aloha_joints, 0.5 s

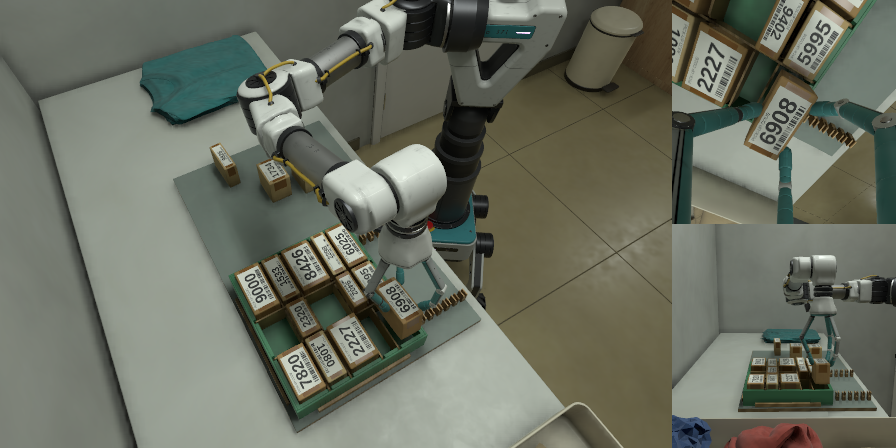R joints 95 45 -72 84 -94 100 93, 632 -197 135, 9 7 -99, -58 82 1, 56, tips 0 -32 201, 30 19 200, -30 19 200. Torso joints 246. Base. Camera 999 -275 875, -57 -6 -82, -9 100 -1
[1.665, 0.784, -1.253, 1.464, -1.633, 1.740, 1.622, 0.32, 0.000, -0.032, 0.201, 0.030, 0.019, 0.200, -0.030, 0.019, 0.200, 0.246, 0.000, 0.000, 0.000]

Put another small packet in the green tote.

[1.640, 0.786, -1.264, 1.467, -1.647, 1.723, 1.620, 0.24, 0.000, -0.008, 0.195, 0.016, 0.001, 0.195, -0.015, 0.001, 0.195, 0.246, 0.000, 0.000, 0.000]
